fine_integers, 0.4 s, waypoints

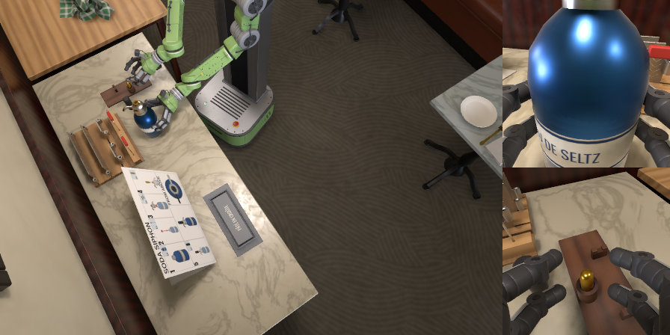R 485 -162 915, 68 -54 -49, -63 -78 -2, 40, tips 18 -28 147, 18 28 146, -18 28 146, -18 -28 146. L 595 34 887, 97 -17 -17, -17 -98 0, 82, tips 18 50 147, 18 -49 147, -18 -49 147, -18 50 147. Base. Camera 872 798 2180, -27 -20 -94, -60 80 0
48484,-16244,91522,23252,-8391,13632,4001,1826,-2785,14669,1842,2817,14648,-1842,2787,14637,-1842,-2753,14648,59478,3364,88719,23123,-1965,19425,8231,1825,4955,14685,1842,-4876,14655,-1842,-4852,14667,-1842,4957,14657,0,0,0

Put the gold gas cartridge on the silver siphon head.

48885,-16571,90945,23206,-8455,13563,3071,1826,-2285,14669,1842,2317,14648,-1842,2287,14637,-1842,-2254,14648,59469,3399,88770,23110,-1944,19421,6722,1836,2944,14572,1642,-1375,14055,-2042,-1352,14067,-2042,1157,14057,-4,2,-2
